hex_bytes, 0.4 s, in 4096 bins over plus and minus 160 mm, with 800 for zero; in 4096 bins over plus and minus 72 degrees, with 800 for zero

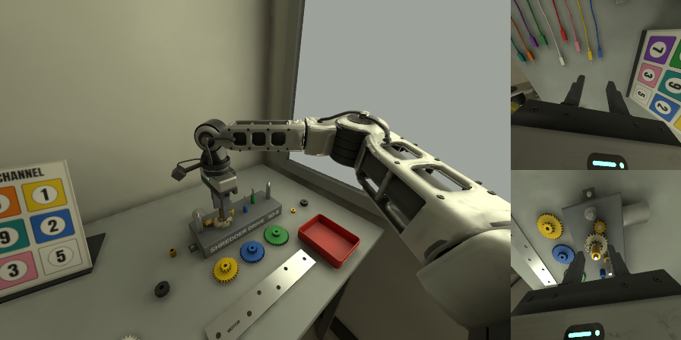R -94 315 367, 0 100 0, -61 0 79, 42. L -479 231 56, -1 100 -1, -24 0 97, 40. Base. Camera 413, 0 47 88, 100 0 0

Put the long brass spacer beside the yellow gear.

7FE8028208008008009E6800800800800800800A21800800800
